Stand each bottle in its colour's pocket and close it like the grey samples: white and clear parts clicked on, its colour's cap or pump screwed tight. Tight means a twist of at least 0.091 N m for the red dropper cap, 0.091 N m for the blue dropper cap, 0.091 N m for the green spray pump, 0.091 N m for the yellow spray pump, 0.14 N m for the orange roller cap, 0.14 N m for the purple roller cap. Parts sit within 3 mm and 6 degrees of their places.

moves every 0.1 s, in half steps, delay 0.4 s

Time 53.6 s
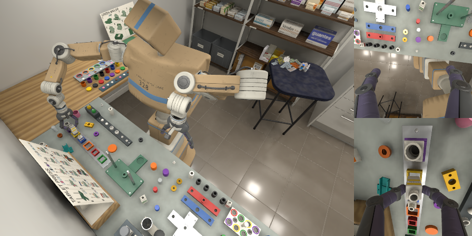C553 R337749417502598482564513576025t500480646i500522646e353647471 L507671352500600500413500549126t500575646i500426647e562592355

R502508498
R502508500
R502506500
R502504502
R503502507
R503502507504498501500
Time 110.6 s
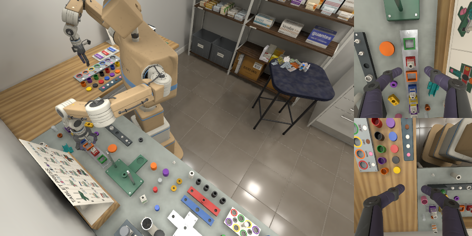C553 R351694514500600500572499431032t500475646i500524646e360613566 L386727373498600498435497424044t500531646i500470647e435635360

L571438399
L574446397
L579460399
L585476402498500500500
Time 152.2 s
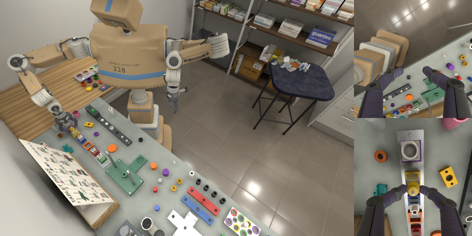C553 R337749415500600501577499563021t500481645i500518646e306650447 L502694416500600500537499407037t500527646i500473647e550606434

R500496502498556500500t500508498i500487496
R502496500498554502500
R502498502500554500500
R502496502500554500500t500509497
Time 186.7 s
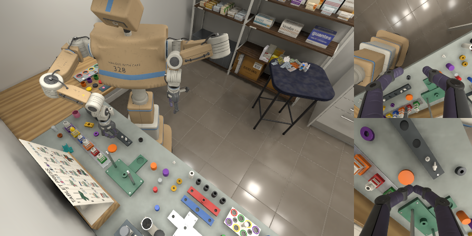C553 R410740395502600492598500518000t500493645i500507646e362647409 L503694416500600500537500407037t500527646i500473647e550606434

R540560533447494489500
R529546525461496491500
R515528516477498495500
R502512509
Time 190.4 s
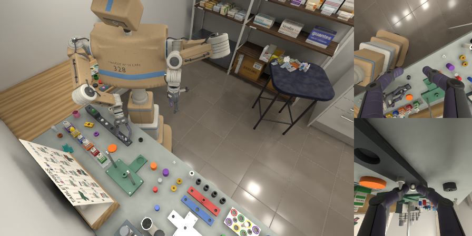C553 R425762405524570433594500534013t500484646i500514647e388669415 L503694416500600500537500407037t500527646i500473647e550606433

Rt500507496i500490495
R499500504t500508497i500489496
R499482506i500490496e477496491
R495458503507498504500e447486482
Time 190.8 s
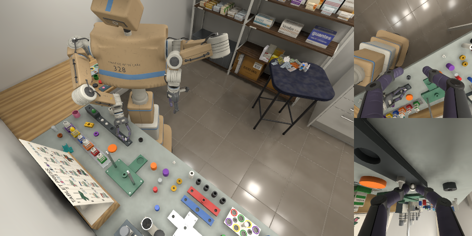C553 R425762405524570433594500534010t500485647i500512647e388669415 L503694416500600500537500407037t500527646i500473647e550606433

R480436489524486520500t500507498i500491497e419440466
R464426476539468537500i500490496e410400464
R450428467541444556500e425376469
R439436462537424567500t500507497
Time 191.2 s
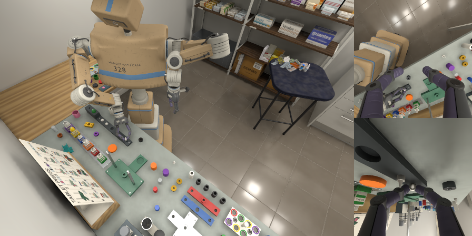C553 R424760405524571434594500534009t500486646i500511647e386669415 L503694416500600500537500407037t500527646i500473647e550606433

R432450463528412570500
R430462462524404569500
R427472461518400565500e510452502
R427478460515402563500e514482501
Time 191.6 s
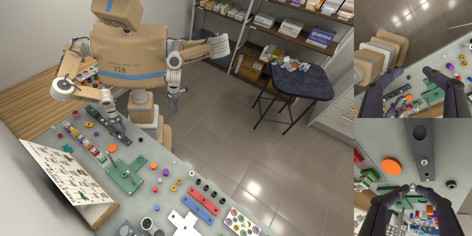C553 R415746399511592462573518566009t500486646i500511647e368647408 L503694416500600500537500407037t500527646i500473647e550606434

R423486461510402566500e529500500
R422496463505404569500e549506500
R422508463494408574500e575516504
R428522466486420575500e588542509
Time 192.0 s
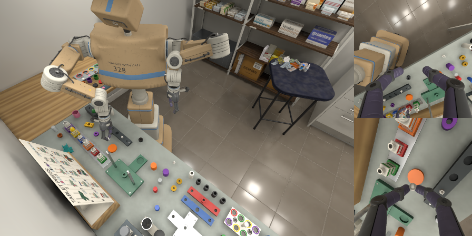C553 R401741393491596475512526596009t500486646i500511647e369637408 L503694416500600500537499407037t500527646i500473647e550606434

R450534477482442562500e577574511
R476536489485464542500e552584513
R490526498489482522500e528560510
Re513528507
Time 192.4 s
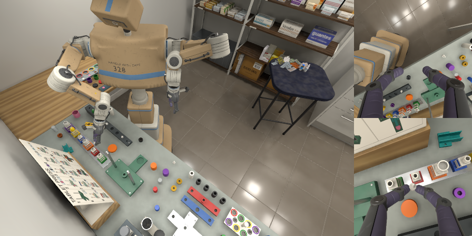C553 R385741384465585462442512581009t500486646i500511647e377637409 L503694416500600500537500407037t500527646i500473647e550606434

R499500504498498502500t500505498i500492497
Rt500503499i500494498
hold
R501500506t500504499
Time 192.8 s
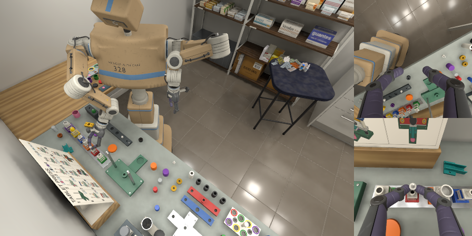C553 R380747381454571447424500565009t500486646i500511647e388651411 L503694416500600500537500407037t500527646i500473647e550606433

R504504509
R504506509
R501506504
hold
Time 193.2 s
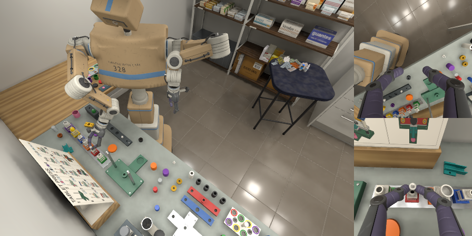C553 R380747382454571446424500565009t500486646i500512647e389651411 L503694416500600500537500407037t500527646i500473647e550606433

hold
hold
R497498503
R495500503
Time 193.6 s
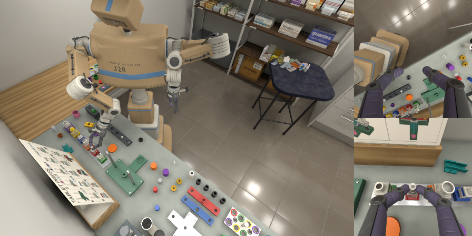C553 R381749382454571446424500565009t500486646i500512647e390653412 L503694416500600500537500407037t500527646i500473647e550606433

R495504503
R498506502
R500508502
hold
R497502503
hold
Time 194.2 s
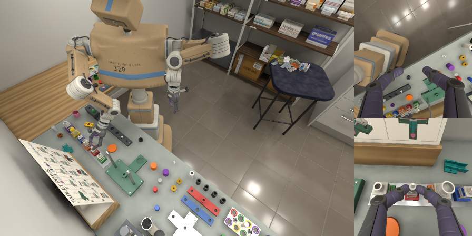C553 R380749383454571446424500565009t500486646i500512647e390654412 L503694416500600500537500407037t500527646i500473647e550606433

Rt500505498i500493497
Rt500506497i500491496
R498502502t500507497i500490496
hold
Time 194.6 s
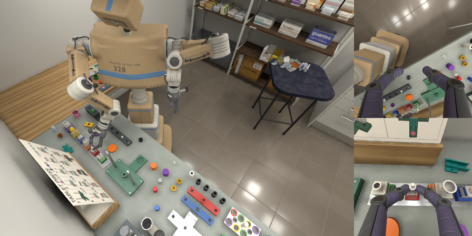C553 R381750382454571446424500565009t500486646i500512647e390655412 L503694416500600500537500407037t500527646i500473647e550606433

Ri500490496
R498500502
hold
hold
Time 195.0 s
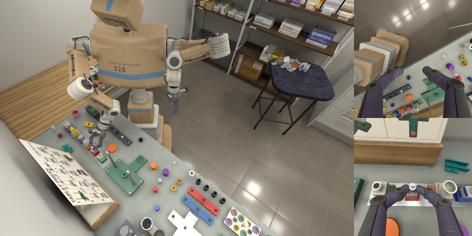C553 R380750382454571446424500565008t500486646i500511647e390655412 L503694416500600500537500407037t500527646i500473647e550606433

R498498502
hold
hold
hold
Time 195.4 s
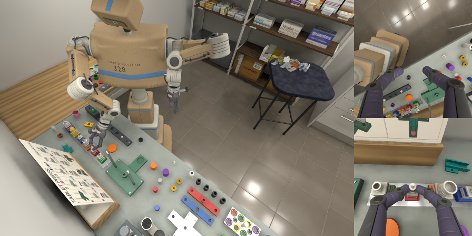C553 R380750382454571446424500565008t500486646i500511647e390655412 L503694416500600500537500407037t500527646i500473647e550606433

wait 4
R498498502
Rt500504499i500494498
Rt500501500i500499500
Rt500498500i500502500
Rt500496500i500504500
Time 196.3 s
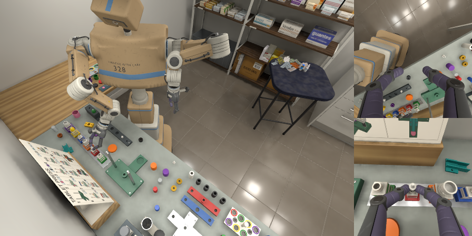C553 R380750382454571446424500565008t500486646i500511647e390655412 L503694416500600500537500407037t500527646i500473647e550606433

Rt500494500i500507500
Rt500495500i500507500
Rt500498500i500504500
hold
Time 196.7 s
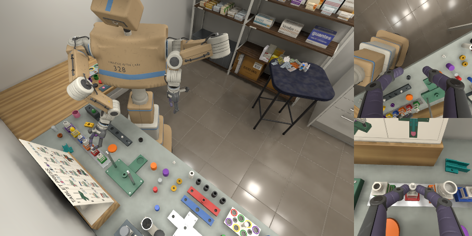C553 R380750382454571446424500565012t500485646i500513647e389654412 L503694416500600500537500407037t500527646i500473647e550606433

hold
hold
R494480501518500485500
R490460498537502469500e373414470
R490452492560502452500e301418483
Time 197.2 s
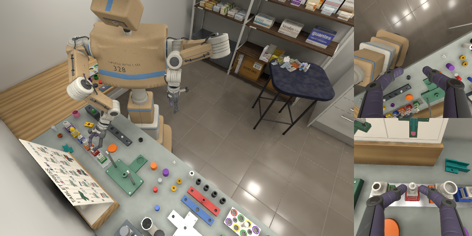C553 R380750382454571446424500565022t500480646i500519647e389655412 L503694416500600500537500407037t500527646i500473647e550606433

R488460487570500442500e295456511
R489468485566498441500e343482523
R494480490549498451500
R499488496529500471500
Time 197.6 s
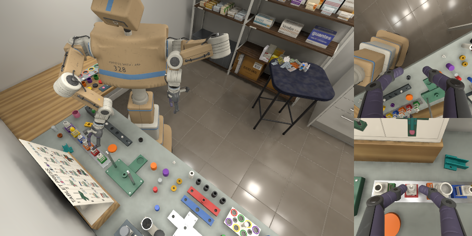C553 R380746382464584459424499565022t500480646i500519647e379646409 L503694416500600500537500407037t500527646i500473647e550605433

hold
hold
R500498502
hold
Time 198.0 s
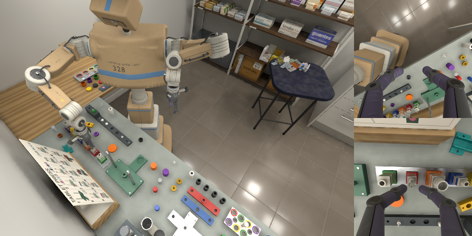C553 R379742381498600498424500565022t500480646i500519647e348641412 L502694416500600500537499407037t500527646i500473647e550605433

R500500502
R500514502
R500528502
R499524504
hold
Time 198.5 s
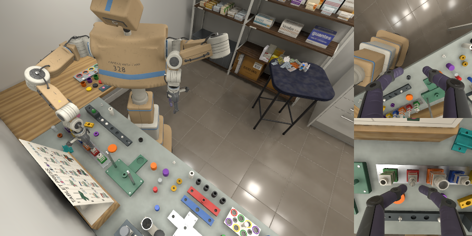C553 R379742380500600500424500565022t500480646i500519647e347641412 L503694416500600500537500407037t500527646i500473647e550605433

hold
hold
hold
hold
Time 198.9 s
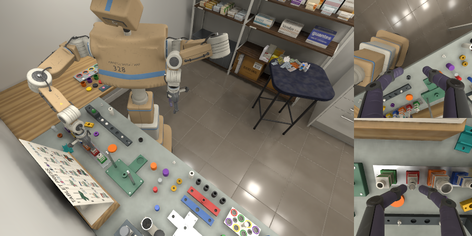C553 R379746380500600500424500565022t500480646i500519647e348644412 L502694416500600500537500407037t500527646i500473647e550605433

R502498502
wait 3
Rt500505500i500494500
hold
Rt500505500
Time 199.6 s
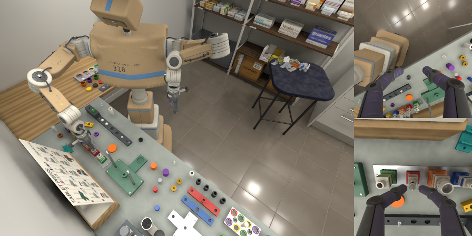C553 R379746380500600500424500565022t500480646i500519647e348644412 L502694416500600500537500407037t500527646i500473647e550605433

Rt500505500i500494500
Rt500505500i500494500
Rt500505500i500494500
Rt500502499i500497498
Rt500504498i500492496
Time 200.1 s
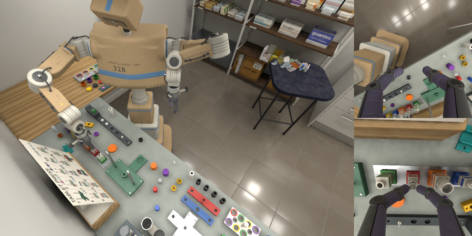C553 R379746380500600500424500565012t500485646i500514647e348644412 L502694416500600500537500407037t500527646i500473647e550605433

R502500502
R500504502t500504499i500494498
R500510502t500504499
hold
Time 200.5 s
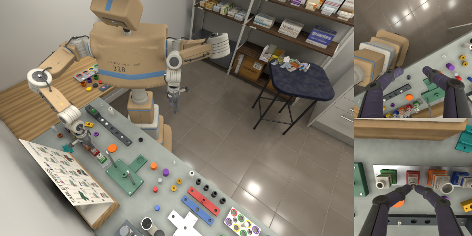C553 R379746380500600500424500565005t500489646i500510647e348644412 L502694416500600500537500407037t500527646i500473647e550605433

hold
R503506505
hold
R505506505
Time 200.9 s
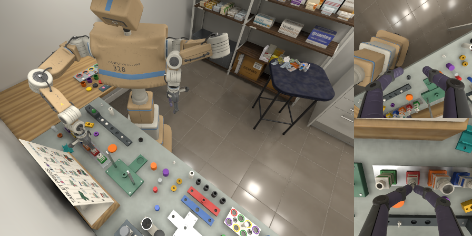C553 R379747380500600500424500565001t500491645i500509646e349644412 L503694416500600499537499407037t500527646i500473647e550605433

R505506505
hold
hold
hold
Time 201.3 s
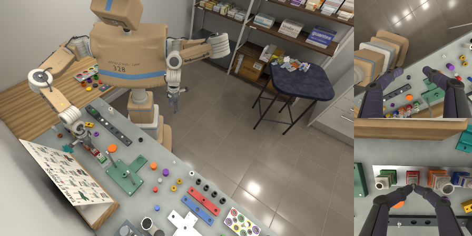C553 R379747380499600500424500565001t500492645i500509646e349644412 L502694416500600500537500407037t500527646i500473647e550605433

R505506505
R507506504
R507506504
R507506504
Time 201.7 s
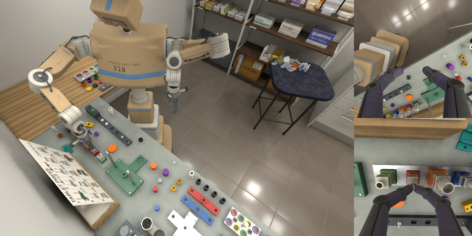C553 R379747381499600500424500565001t500492645i500509646e349644412 L502694416500600500537499407037t500527646i500473647e550605433

R505510503
R503512503
hold
hold
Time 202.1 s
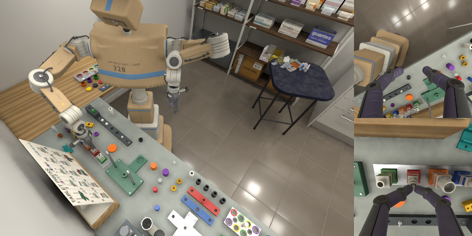C553 R380747381499600500424500565001t500492645i500509646e349645411 L502694416500600500537499407037t500527646i500473647e550605433

hold
R498510502505500497500
R496508499511500494500
R494508499514500493500
R494508499513500495500
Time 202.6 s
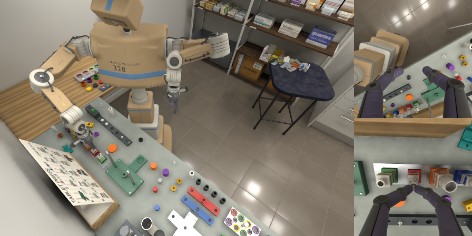C553 R381747381499600500424500565001t500492645i500509646e350645411 L503694416500600500537499407037t500527646i500473647e550606433

R492508500511500494500
R492506500513500495500
R492506500513500495500
R494506501511500494500
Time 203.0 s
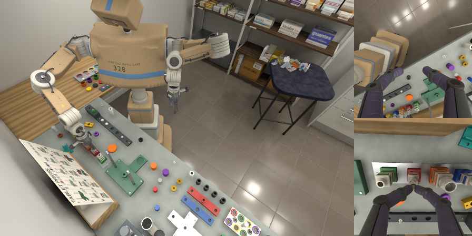C553 R381747380502600506424498565001t500492645i500509646e351646411 L503694416500600500537500407037t500527646i500473647e550606433

hold
R497506503502500498500
hold
R497504503
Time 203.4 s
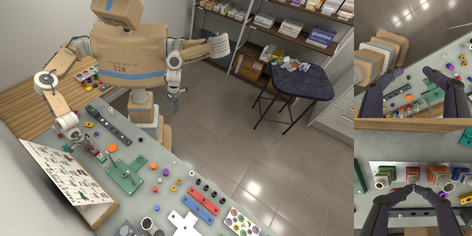C553 R380747380506599515424495564001t500492645i500509646e354647410 L503694416500600500537500407037t500527646i500473647e550605433

hold
hold
R497506503
hold
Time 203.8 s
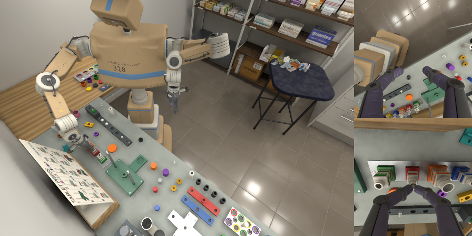C553 R379747380508598518424494564001t500492645i500509646e355648410 L503694416500600500537499407037t500527646i500473647e550605433

R495510505
R495514505
R495518505
R497518503
hold
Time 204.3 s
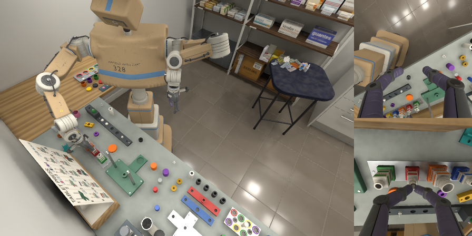C553 R379747380508598518424494564001t500492645i500509646e355648410 L503694416500600500537499407037t500527646i500473647e550605433

hold
hold
R499518506
R499520506
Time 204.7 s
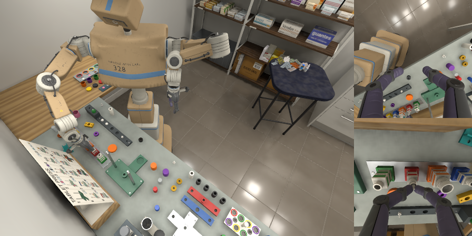C553 R379748380508598518424494564001t500493645i500510645e355648410 L503694416500600499537499407037t500527646i500473647e550606433

R499524506
R499526506
hold
hold
R496498501
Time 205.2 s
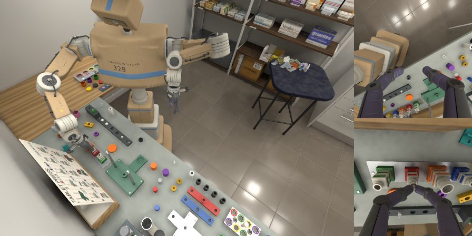C553 R379748380508598518424494564001t500493644i500510645e356648410 L503694417500600500537499407037t500527646i500473647e550606433

hold
hold
hold
hold
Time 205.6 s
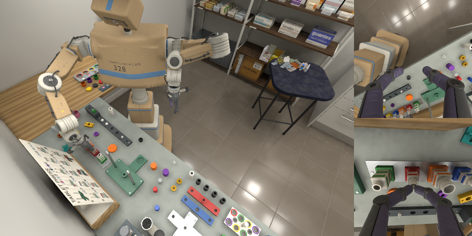C553 R379748380508598518424494564001t500492645i500509646e356649410 L503694416500600500537500407037t500527646i500473647e550606433

hold
R497498505t500502499i500496499
R497496505t500501500i500498500
Rt500499500i500501500
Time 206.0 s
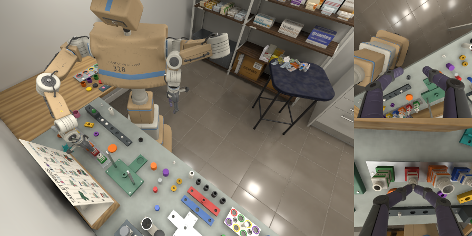C553 R379748380508598518424494564001t500491645i500509646e355648410 L503694416500600500537499407037t500527646i500473647e550605433

R499494504t500497500i500503500
R501478504t500495500i500505500
R507462508t500501500i500500499
R526460522t500494500i500506500
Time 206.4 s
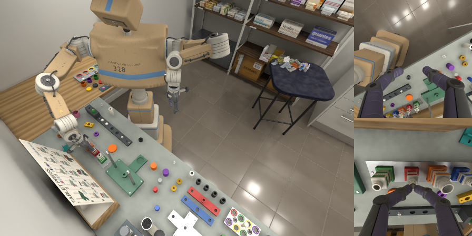C553 R379748380508598518424494564002t500491646i500509646e355648410 L503694416500600500537500407037t500527646i500473647e550605433

R550474542498500502500
R577486562493500505500t500494500
R594496576489500506500i500503500
R603506584485500505500i500502500
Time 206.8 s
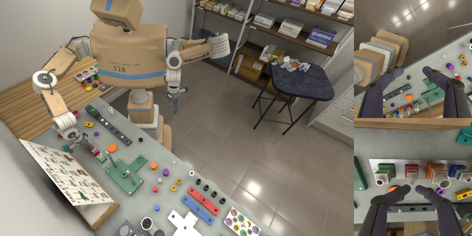C553 R380743381508598518424494564007t500488646i500512646e353645410 L502694416500600500537500407037t500527646i500473647e550605433

R601518583485500505500t500499500
R596538578485500505500
R584554565487500505500
R561558548491500504500
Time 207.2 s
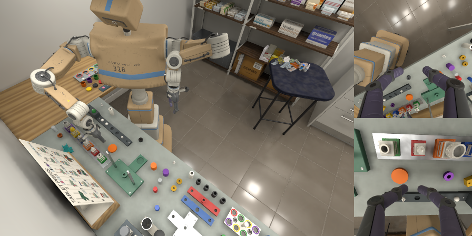C553 R396742393505599512424496565018t500482646i500517646e353643410 L502694416500600500537500407037t500527646i500473647e550605433

R535550528493500503500
R512528513
hold
hold
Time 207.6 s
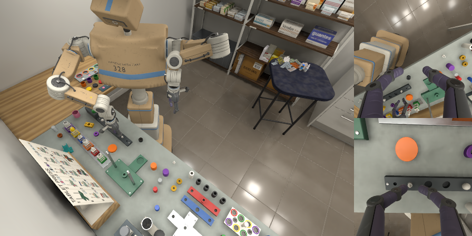C553 R415750407500600502424499565020t500481646i500518646e367650409 L503694416500600500537500407037t500527646i500473647e550605433

hold
hold
hold
R498498502
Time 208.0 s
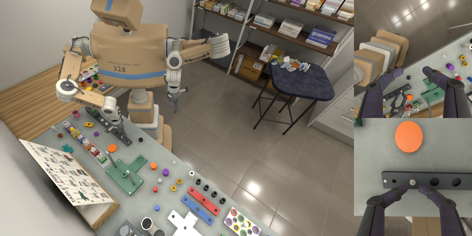C553 R418756409500600500424500565020t500481646i500518646e374656410 L503694416500600500537500407037t500527646i500473647e550605433

R496498501
hold
R498498502
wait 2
R498516502
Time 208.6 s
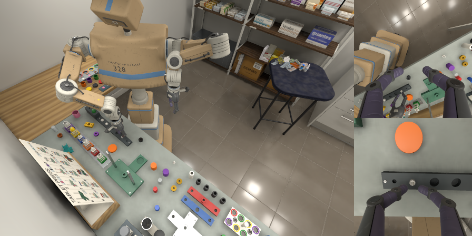C553 R417756409500600500424500565020t500481646i500518646e373656410 L503694416500600500537500407037t500527646i500473647e550605433

R498530500t500504500i500496500
R498524500
Rt500504500i500496500
Rt500504500i500496500
Rt500504500i500496500
Rt500504500i500496500
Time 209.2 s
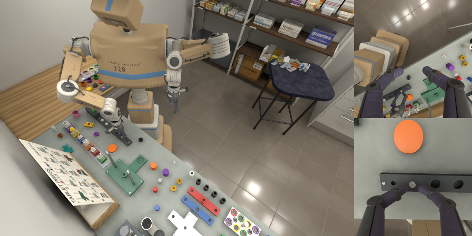C553 R418759409500600500424500565019t500482646i500518646e374658410 L503694416500600500537500407037t500527646i500473647e550605433

Rt500504500i500496500
Rt500504500i500496500
Rt500504500i500496500
Rt500501500i500498500
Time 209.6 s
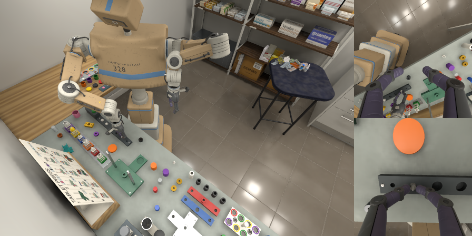C553 R417760409500600500424500565009t500487646i500513646e374659410 L503694416500600500537500407037t500527646i500473647e550605433

Rt500502498i500495497
Ri500494497
Rt500505498i500493497
Ri500494498
